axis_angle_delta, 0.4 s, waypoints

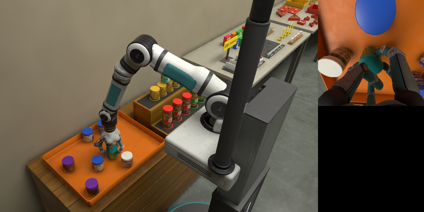R 547 166 65, 0 0 -100, 68 -73 0, 50, tips 0 28 100, 33 -11 148, 21 29 148, -21 29 148, -34 -11 149. Base. Camera -273 795 1141, 50 -62 -61, -76 -65 4

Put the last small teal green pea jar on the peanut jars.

position: -0.1 0.0 0.5; rotation: 0.12 0.99 -0.03 0.1; gripper: 3.4; thumb: 0.0 0.0 0.1; index: -1.7 0.4 -0.7; middle: -0.6 -0.6 -0.2; ring: 0.6 -0.8 -0.3; little: 1.8 0.4 -0.7
base: 0.0 0.1 0.0
